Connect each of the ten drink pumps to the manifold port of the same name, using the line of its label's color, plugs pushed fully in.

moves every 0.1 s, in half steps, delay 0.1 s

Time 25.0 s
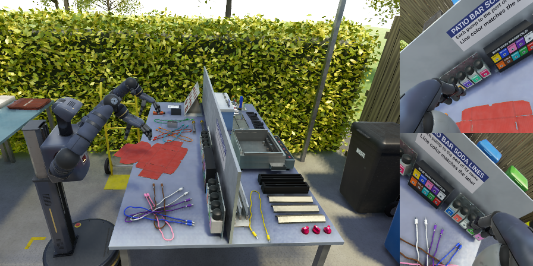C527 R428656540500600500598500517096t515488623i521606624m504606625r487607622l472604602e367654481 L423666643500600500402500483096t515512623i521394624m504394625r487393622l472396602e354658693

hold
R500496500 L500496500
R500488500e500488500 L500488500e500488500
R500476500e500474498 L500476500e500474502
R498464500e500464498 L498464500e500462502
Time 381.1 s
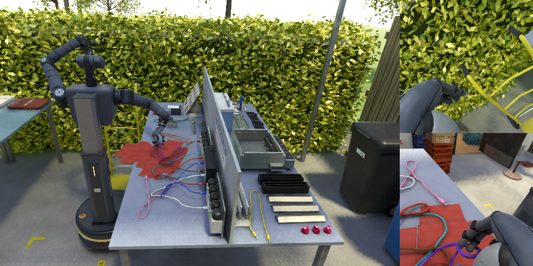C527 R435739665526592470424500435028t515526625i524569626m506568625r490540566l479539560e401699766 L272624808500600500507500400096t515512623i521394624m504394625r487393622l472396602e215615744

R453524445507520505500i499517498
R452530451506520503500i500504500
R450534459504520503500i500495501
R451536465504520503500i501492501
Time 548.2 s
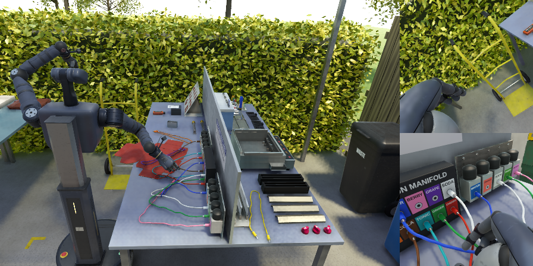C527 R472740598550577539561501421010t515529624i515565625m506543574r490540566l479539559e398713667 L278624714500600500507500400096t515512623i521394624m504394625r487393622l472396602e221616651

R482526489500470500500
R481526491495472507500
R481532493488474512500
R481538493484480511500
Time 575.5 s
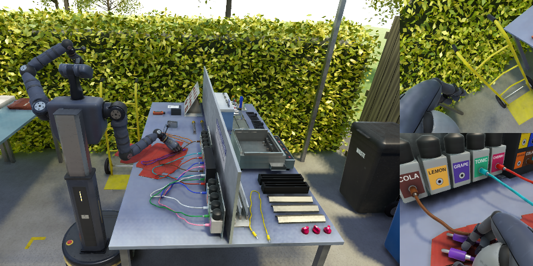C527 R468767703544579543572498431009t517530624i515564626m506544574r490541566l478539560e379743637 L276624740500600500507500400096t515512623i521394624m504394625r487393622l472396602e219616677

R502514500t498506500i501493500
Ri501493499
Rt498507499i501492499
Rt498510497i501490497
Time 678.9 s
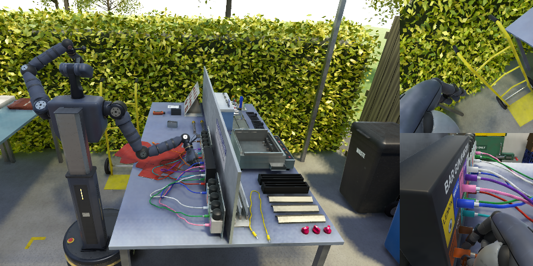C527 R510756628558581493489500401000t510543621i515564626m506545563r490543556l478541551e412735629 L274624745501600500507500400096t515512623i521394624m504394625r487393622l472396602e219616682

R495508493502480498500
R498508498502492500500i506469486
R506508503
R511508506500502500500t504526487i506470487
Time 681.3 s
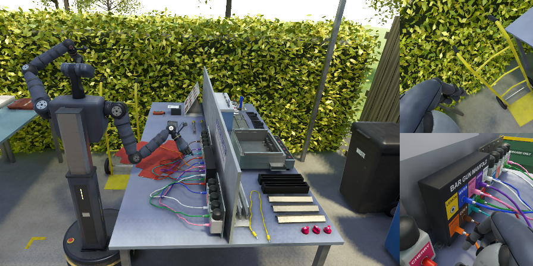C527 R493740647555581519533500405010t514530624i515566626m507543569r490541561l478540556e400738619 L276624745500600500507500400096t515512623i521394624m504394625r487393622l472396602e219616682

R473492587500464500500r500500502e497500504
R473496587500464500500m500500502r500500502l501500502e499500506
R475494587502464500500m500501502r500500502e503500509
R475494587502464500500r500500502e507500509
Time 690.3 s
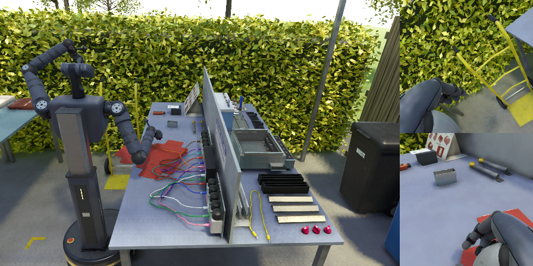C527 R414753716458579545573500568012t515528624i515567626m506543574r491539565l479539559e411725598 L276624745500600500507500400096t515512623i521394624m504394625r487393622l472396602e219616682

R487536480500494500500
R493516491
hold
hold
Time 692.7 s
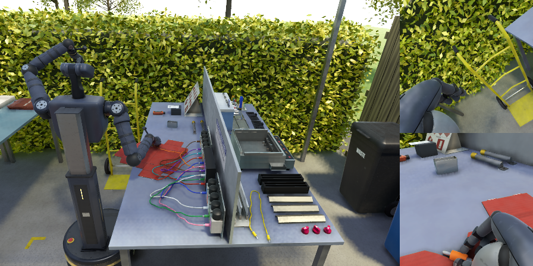C527 R412767718460579547574498567001t517535625i516558626m506543574r490540566l478539559e403729599 L276624745500600500507500400096t515512623i521394624m504394625r487393622l472396602e219616682

R495494493t500515495m500500497r500500497
R492484486500498500500m500500497r500500497l501501497
R488486478500494500500t500510497i502489496m500500497
R485494471500490500500t500507498i501493498m500500497r500500497
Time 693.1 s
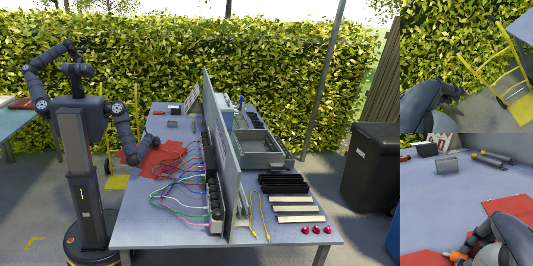C527 R411765716460579546574498568000t516536624i516557625m506544570r490540561l479540555e403728597 L276624745500600500507500400096t515512623i521394624m504394625r487393622l472396602e219616682

R483500469500490500500m500500497r500501497l500500498
R483500471500490500500m500500497l500501498
R486504477500492500500t501507498
R489508482
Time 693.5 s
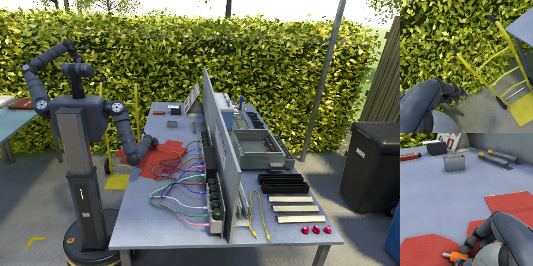C527 R407765709456579543569498573000t515535624i516557626m506544566r490541558l479541553e406723591 L276624745500600500507500400096t515512623i521394624m504394625r487393622l472396602e219616682

R494506489502498500500m500501499r499502500
hold
R500502500
hold
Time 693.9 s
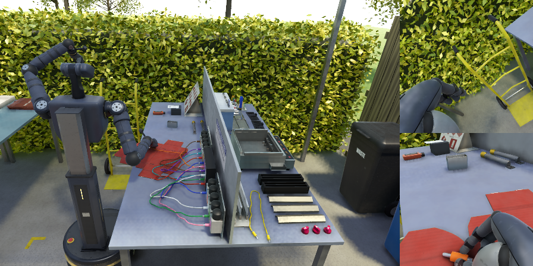C527 R406766707456579543568497574000t515535624i516557626m506545565r490542558l479541552e406721588 L276624745500600500507500400096t515512623i521394624m504394625r487393622l472396602e219616682

hold
hold
R500506500t501504499i501496499
R500510500t500499500i500499500
R500510500t500499500i500502500
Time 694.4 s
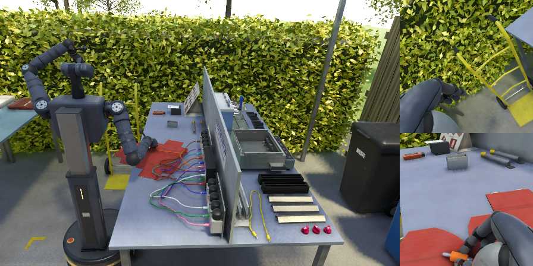C527 R406766707456579543567497574001t516535625i516557626m506545565r490542558l479541552e406721588 L276624745500600500507500400096t515512623i521394624m504394625r487393622l472396602e219616682

R498508500498500500500t499497500i499503500
R498508500t499496500i499504500
Rt499495500i499505500m500500502r500500502l500499502
Rt499495500i500504499m500501503l500499504
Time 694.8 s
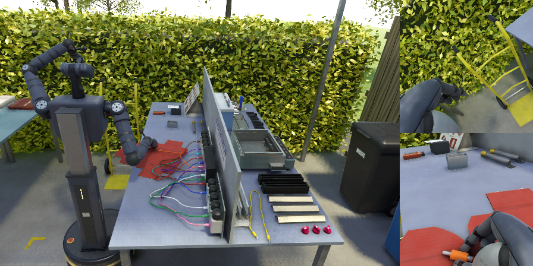C527 R406767707456579543567497574005t516533624i515561626m506545565r490542558l479541552e406721589 L276624745500600500507500400096t515512623i521394624m504394625r487393622l472396602e219616682

Rt498494500i500503499m500499506r500497504
Rt497494500r500498504l500500503
Ri499500500m500500503r500499504l500500502
Rt498500501i500498500m500500504r500500504l501499503
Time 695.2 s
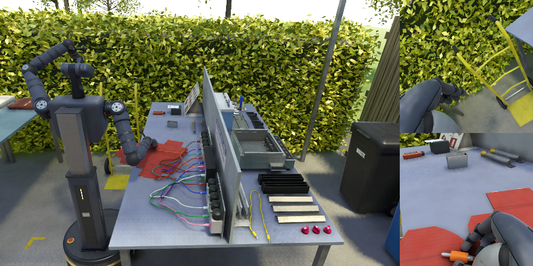C527 R406767707456579543567498574008t517531624i515564625m507544570r490541562l478540556e406721589 L276624745500600500507500400096t515512623i521394624m504394625r487393622l472396602e219616682

Rt499506499i501493498m500500501r500500501l501499501
R502502498496496499500t500512497i502488496m500499497r500500497l501500498
R504500501492490499500t500512497i502489497m500500497r500500497
R504500501492492499500t499505499i500497500m500500497r500500497
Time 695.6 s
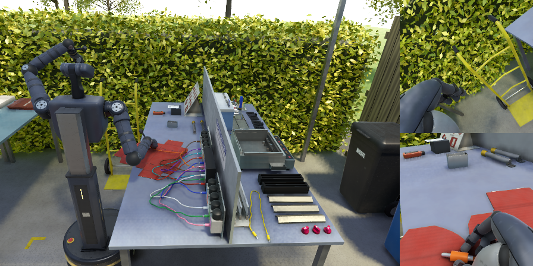C527 R406767707455579542567498575003t517534623i516559624m507544572r490540564l479539558e407721589 L276624745500600500507500400096t515512623i521394624m504394625r487393622l472396602e219616682

R502502500t499502500i500500501m500500497r500500497l500500498
R500502500t499501500l500500498
Rr500501498l500501498
Rt499503500
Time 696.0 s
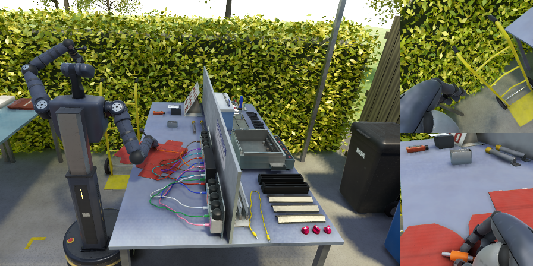C527 R406767707454581537564500577003t516534624i516560625m507544568r490540560l479540555e411719590 L276624745500600500507500400096t515512623i521394624m504394625r487393622l472396602e219616682

Rt499502500l501500500
Rm500500501r500501501l501499501
Rt500512496i502489496
Rt501524490i504478490r500501500
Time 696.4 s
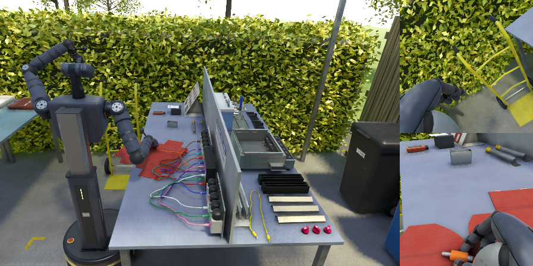C527 R406767707454581537564500577003t517534624i516560625m507544567r490541560l479540554e411719590 L276624745500600500507500400096t515512623i521394624m504394625r487393622l472396602e219616682

Rt503532484i506470484m500500498r500501498l500501499
Rm500500497l500501498
Ri501471485r500501497
Rm500500497l500501498
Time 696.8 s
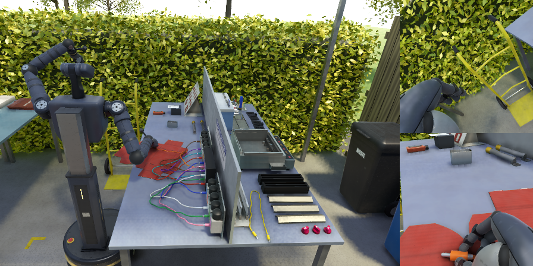C527 R406767707454581537564500577000t516537623i517558624m507544566r490542559l479540554e411719590 L276624745500600500507500400096t515512623i521394624m504394625r487393622l472396602e219616682

Rm500501498r499501498
Rm500501498
hold
R500494500
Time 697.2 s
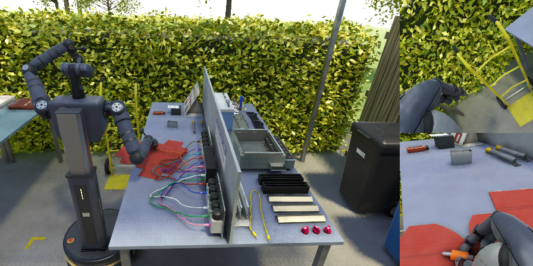C527 R406767707454581537564500577000t516537623i517559625m507545563r490543557l478541552e411719590 L276624745500600500507500400096t515512623i521394624m504394625r487393622l472396602e219616682

R502482500
R508472501t502526489i504474488m500500499r500501499l500500499
R516472503t501518494i502481493r500501498l500501498
R521474506t501513496i502486495l500501499
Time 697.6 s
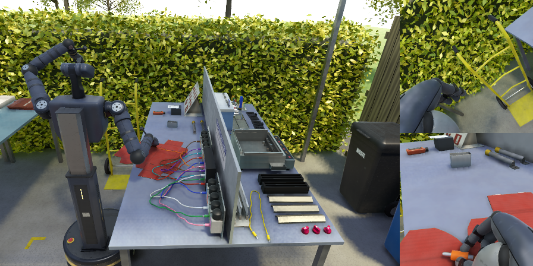C527 R407763707455581537564501577000t516537623i516559625m507545563r490543556l478542551e412718590 L276624745500600500507500400096t515512623i521394624m504394625r487393622l472396602e219616682

R523476508r500500499
R517484505
R506494501500498500500
hold
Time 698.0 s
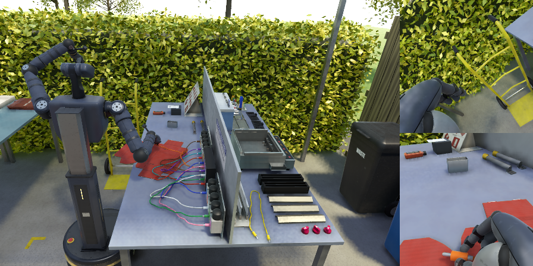C527 R411759709454581537564501577001t516536624i517558625m507545562r490543555l478542550e417716591 L276624745500600500507500400096t515512623i521394624m504394625r487393622l472396602e219616682

hold
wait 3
R500502498
hold
hold
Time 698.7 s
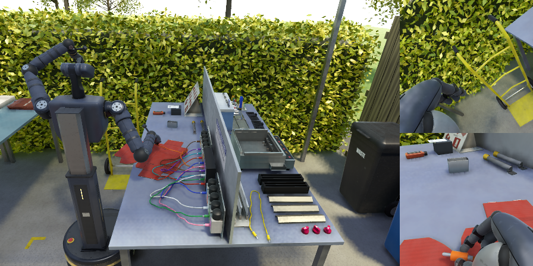C527 R411759708454581537563500577001t516536624i517558625m507545562r490543555l478542550e418715591 L276624745500600500507500400096t515512623i521394624m504394625r487393622l472396602e219616682

hold
R513500517500508500500
R526500535500516500500
R533500544502518498500
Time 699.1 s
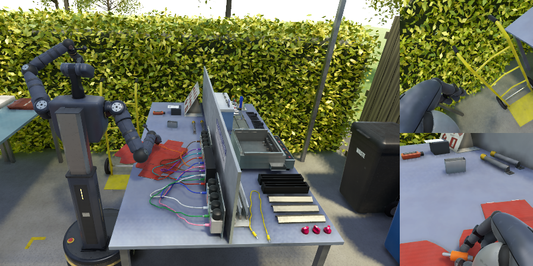C527 R413759711456581539566500575001t516536624i517558625m507545562r490543555l478542550e417717592 L276624745500600500507500400096t515512623i521394624m504394625r487393622l472396602e219616682

R536500547500520498500
R536502547500520498500e487538551
R536500549500520498500e489534553
R536500547500520498500
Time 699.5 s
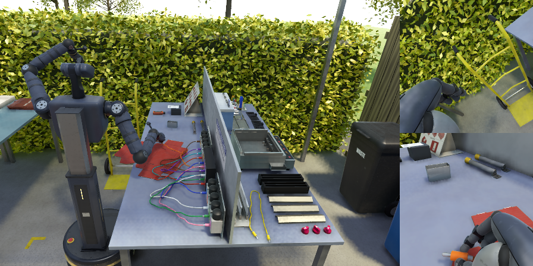C527 R421760722463581545577499564001t516536624i517558625m507545562r490543555l478542550e413726602 L276624745500600500507500400096t515512623i521394624m504394625r487393622l472396602e219616682

R536500547502520498500
R536502547502522498500
R536500549500522498500
R534500549500520498500t501517494i502484494
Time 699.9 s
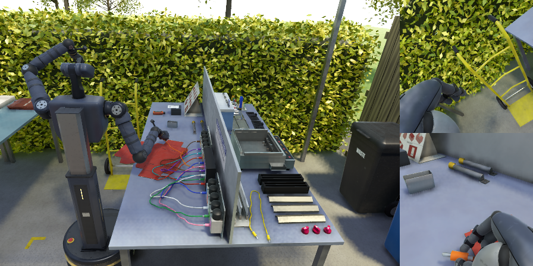C527 R430760733471581552586498551001t516536624i517558625m507545562r490543555l478542550e409733614 L276624745500600500507500400096t515512623i521394624m504394625r487393622l472396602e219616682

R535502547500520498500t501516495i501485495
R532508538500516500500
R529514529500512500500t501517494i502483494
R524522516500508498500t501515494i503485494
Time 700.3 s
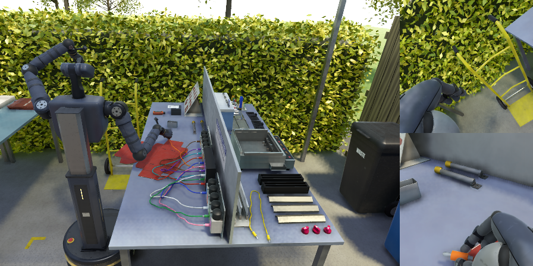C527 R438761742478581555592498539001t516536624i516559625m507545562r490543555l478542550e406737628 L276624745500600500507500400096t515512623i521394624m504394625r487393622l472396602e219616682

R515524505
R508514499
hold
R500500500
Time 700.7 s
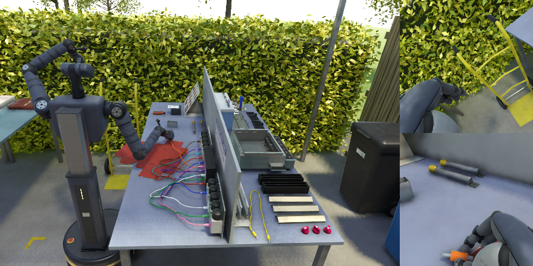C527 R441765744480581555593497537001t516536624i517558625m507545562r490543555l478542550e405738631 L276624745500600500507500400096t515512623i521394624m504394625r487393622l472396602e219616682

hold
R498502500
R500508500502494502500
R500514502504488503500e527488486
R502510500
hold
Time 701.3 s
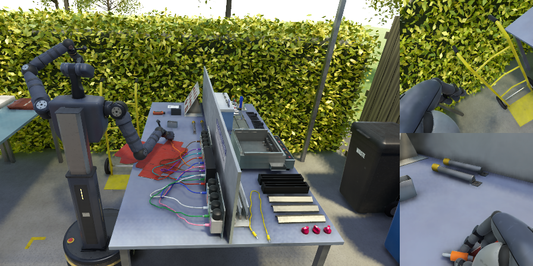C527 R440766744478580555592498540001t516536624i517558625m507545562r490543555l478542550e408737629 L276624745500600500507500400096t515512623i521394624m504394625r487393622l472396602e219616682

R500500500
hold
hold
Rt500512496i501489496
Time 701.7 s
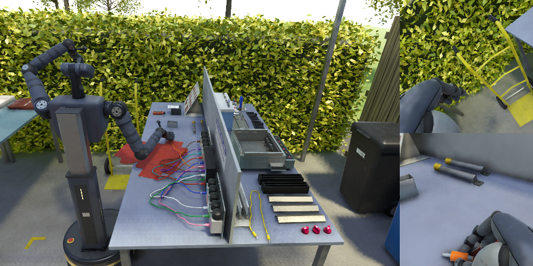C527 R441767744477580556591498542001t516536624i517558625m507545562r490543555l478542550e408736629 L276624745500600500507500400096t515512623i521394624m504394625r487393622l472396602e219616682

Rt500504499i500496499
Rt500499500i500501500
Rt500498500i500502500
Rt500497500i500503500
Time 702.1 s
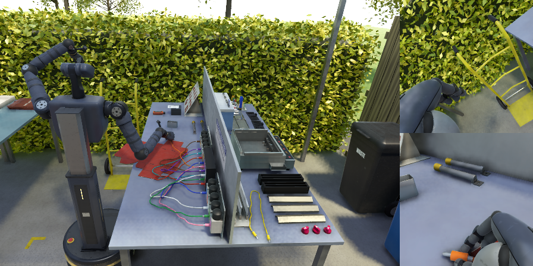C527 R441767744477580556591498542002t516535624i516559625m507545562r490543555l478542550e408736629 L276624745500600500507500400096t515512623i521394624m504394625r487393622l472396602e219616682

Ri500502500
hold
Rt500499500m500499503r500499502l500499502
R500500498t499499500i499501500m500498507r500498506
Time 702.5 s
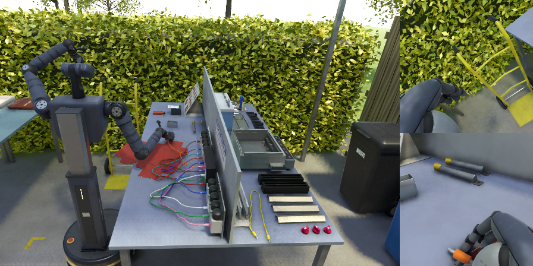C527 R441767744477580556591498542006t516532624i516562625m507545562r490543555l478542550e408736629 L276624745500600500507500400096t515512623i521394624m504394625r487393622l472396602e219616682

R501504496m499499509r500498504l500498504
R503508494t499499500r500498506l501498505
Rm500500504r500500504l501499503
R500504498m500500502
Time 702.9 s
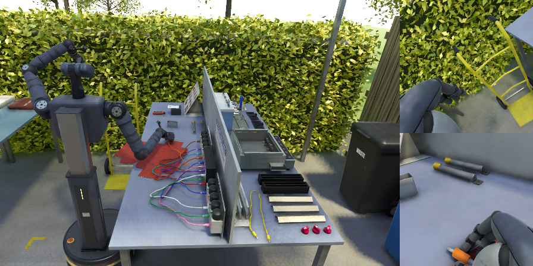C527 R441768744477580556591498542007t516531624i515563625m506543571r490541560l478540554e408736629 L276624745500600500507500400096t515512623i521394624m504394625r487393622l472396602e219616682

Rt498499500m500500502r500500502l500500502
Rr500500502
hold
R498498498499514504500t497498500r500499501l501500501
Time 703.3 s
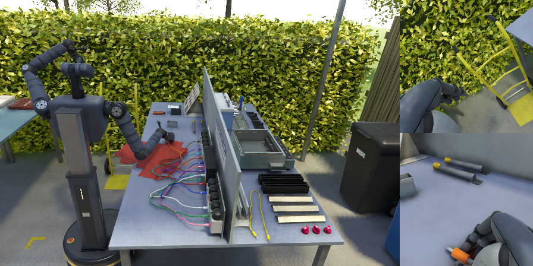C527 R441768743477580556591498542007t517531624i515563625m506543573r490541565l478540558e408736628 L276624745500600500507500400096t515512623i521394624m504394625r487393622l472396602e219616682

R497492495499528506500
R495492495501534506500l501500501
R497498493501532506500t500500501e454516518
R499504496499518504500t501501500m500500501r500500501l500499501
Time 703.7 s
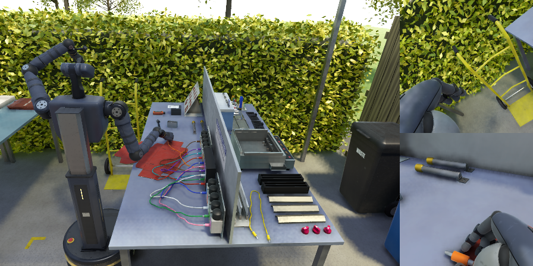C527 R441767743483579559597501525009t514529624i515563625m506543573r490540565l479540558e398740632 L276624745500600500507500400096t515512623i521394624m504394625r487393622l472396602e219616682

R500506500500506500500t501501500
Ri500501500
R500506500
hold
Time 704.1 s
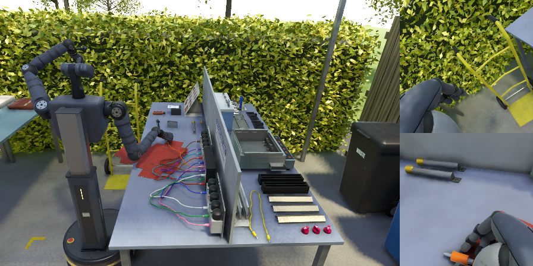C527 R441767742488578561599502517007t515530624i516562625m506543574r490540566l478539559e395741633 L276624745500600500507500400096t515512623i521394624m504394625r487393622l472396602e219616682

Ri499502501
Ri499502501
R494502499502498490500
R490500498503496482500i499503500e501498480
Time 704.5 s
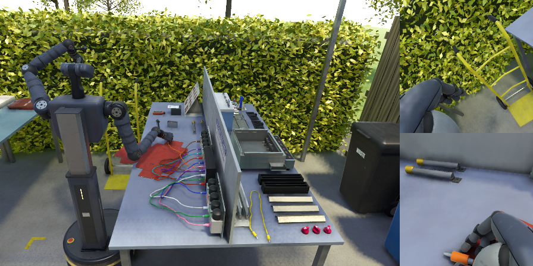C527 R441767742489578561599501517007t515530624i516562625m506543574r490540566l478539559e395741633 L276624745500600500507500400096t515512623i521394624m504394625r487393622l472396602e219616682

R493498495500496486500e516494476
R499500492i499501500e517494483
R501504492i500499500e510496490
R502506498i500499500e505498497
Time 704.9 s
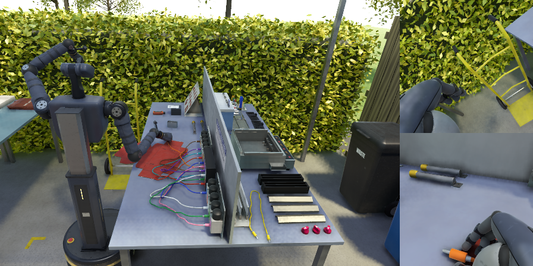C527 R440767741494579561598493519009t515530624i515565626m506543574r490540566l478539559e397740629 L276624745500600500507500400096t515512623i521394624m504394625r487393622l472396602e219616682

hold
R500506500
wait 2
Rt500504500i501495500
hold
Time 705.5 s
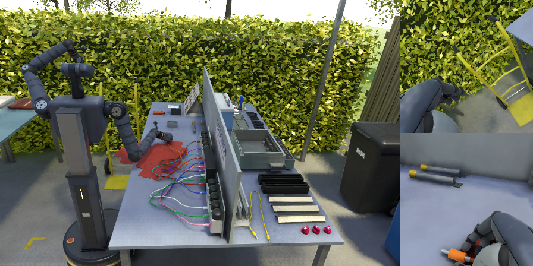C527 R440767741494579562598493519008t515530624i515564625m506543574r490540566l478539559e398740629 L276624745500600500507500400096t515512623i521394624m504394625r487393622l472396602e219616682

Rt499504500i500495500
R498506502500500502500t499504500i500493500
Rt499500500
Rt501505498i501492497
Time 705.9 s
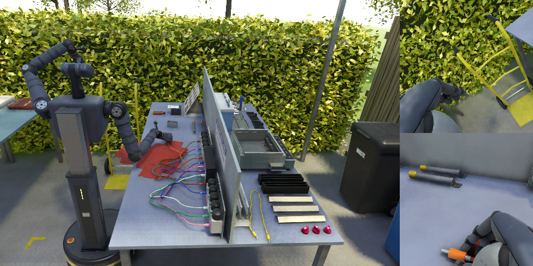C527 R440767741494578562598493519003t515534625i516561626m506543574r490540566l478539559e398740629 L276624745500600500507500400096t515512623i521394624m504394625r487393622l472396602e219616682

Rt502518493i503480491m500500498r500500498l501501498
Rt504531486i506470484m500500497r500500497
Rt504534484i507466482l501500497
Rm500500497r500500497l500500498
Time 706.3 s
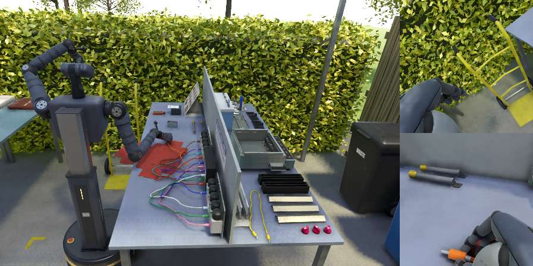C527 R440767741494578562598493519001t515535624i516558625m506543573r490540565l479540558e397740629 L276624745500600500507500400096t515512623i521394624m504394625r487393622l472396602e219616682

Rm500500497r500500497l500500498
Rm500500497r500500497l500500498
Rm500500497r500500497l501501498
R500496498499500504500
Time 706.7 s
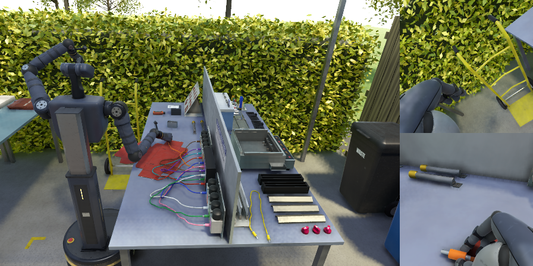C527 R440767741494578562598493519000t515536624i516558625m506543569r490540561l479540555e397740629 L276624745500600500507500400096t515512623i521394624m504394625r487393622l472396602e219616682

R503480494501502508500m500500497r500501497l500501498
R509460493503506509500t504531486i506469484m500500497l500500498
R514448490505508509500t503523491i504476489m500500497r500501497l500500498
R518442489503510507500t502516495i503483494m500500497l500501498
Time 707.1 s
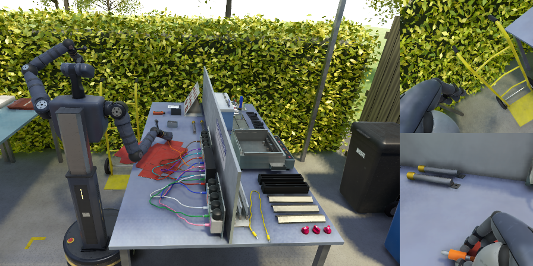C527 R441763740492578563599497516000t514536624i516558625m507544566r490540558l479541553e398740629 L276624745500600500507500400096t515512623i521394624m504394625r487393622l472396602e219616682

R522438490502514502500m500501498r500501498e516498515
R524434490500520500500e510500524
R524434490500526500500m500501499r499502499e497502538
R522438490500530502500t503519493i502481492e492502545
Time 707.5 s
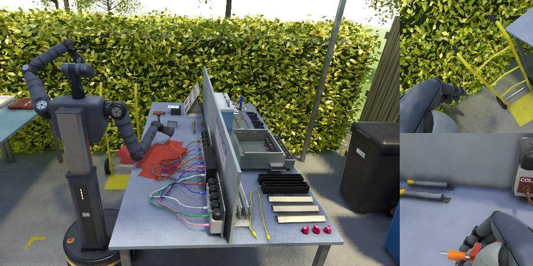C527 R446749738497576564600500505001t514535624i517558626m507544563r490541556l478542551e401740632 L276624745500600500507500400096t515512623i521394624m504394625r487393622l472396602e219616682

R522442488500532500500t503522491i503477490e493502550
R521452483500534500500t504525490i504474488e492502547
R520468479498534500500t504528488i506471486
R520478477498534500500t504531486i506469484
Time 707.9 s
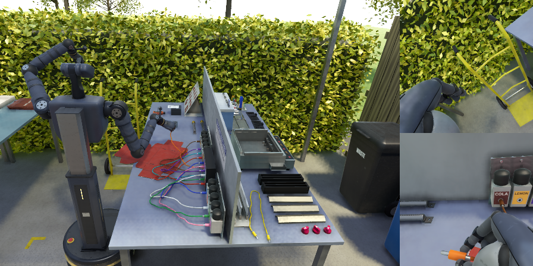C527 R451737735512576564598501481001t514535624i516558626m507545562r490543556l478542551e399740642 L276624745500600500507500400096t515512623i521394624m504394625r487393622l472396602e219616682

R521482475500534500500t504530487i506470485
R523480474500534500500t504527488i505473487
R528476470500534500500t503518493i503481492r500501499
R530476467500530500500t503516494i503483493r500501500
